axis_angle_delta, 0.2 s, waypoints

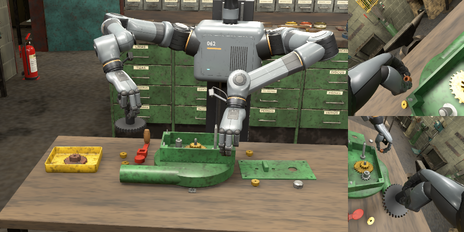R 664 -265 235, 0 -1 -100, 66 75 0, 19, tips 18 31 123, 25 66 125, 6 65 125, -14 43 57. L 660 53 128, 1 0 -100, -100 5 -1, 12, tips 17 -32 123, 25 -61 124, 6 -60 124, -13 -42 57. Base. Camera 1935 142 763, -91 -18 -38, -20 98 0

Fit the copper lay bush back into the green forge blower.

right position: -0.1 0.1 0.4; rotation: 0.77 -0.61 -0.20 0.2; gripper: 0.4; thumb: 0.9 4.9 -3.2; index: -0.3 -3.1 -1.4; middle: 0.0 -2.8 -1.6; ring: 0.0 0.0 0.0
left position: -3.3 -3.7 2.0; rotation: -0.01 0.11 0.99 2.8; gripper: 0.1; thumb: 0.3 -2.4 -1.0; index: -0.1 1.3 -0.5; middle: 0.0 1.2 -0.6; ring: 0.0 0.1 0.0
base: 0.0 0.0 0.0
